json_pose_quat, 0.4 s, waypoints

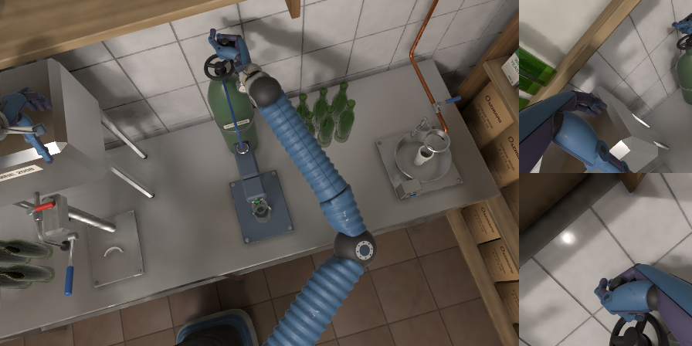R 956 -430 586, 56 83 -8, 83 -56 1, 0, tips 37 74 116, 17 34 70, 5 30 67, -9 29 65. L 729 -41 729, 0 0 -100, -100 0 0, 116, tips 15 27 139, 23 -111 142, 6 -111 142, -11 -111 137. Camera 245 -470 1459, 33 -1 -95, -26 -96 -8
{"right": {"position": [0.956, -0.430, 0.586], "rotation": [0.316, -0.649, -0.348, -0.598], "gripper": 0.000, "thumb": [0.037, 0.074, 0.116], "index": [0.017, 0.034, 0.070], "middle": [0.005, 0.030, 0.067], "ring": [-0.009, 0.029, 0.065]}, "left": {"position": [0.729, -0.041, 0.729], "rotation": [0.000, -0.706, 0.708, 0.001], "gripper": 0.116, "thumb": [0.015, 0.027, 0.139], "index": [0.023, -0.111, 0.142], "middle": [0.006, -0.111, 0.142], "ring": [-0.011, -0.111, 0.137]}}

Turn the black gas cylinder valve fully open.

{"right": {"position": [0.911, -0.422, 0.587], "rotation": [0.321, -0.651, -0.347, -0.594], "thumb": [0.037, 0.075, 0.116], "index": [0.018, 0.034, 0.063], "middle": [0.006, 0.030, 0.068], "ring": [-0.009, 0.029, 0.059]}, "left": {"position": [0.729, -0.042, 0.730], "rotation": [0.000, -0.707, 0.707, 0.000]}}
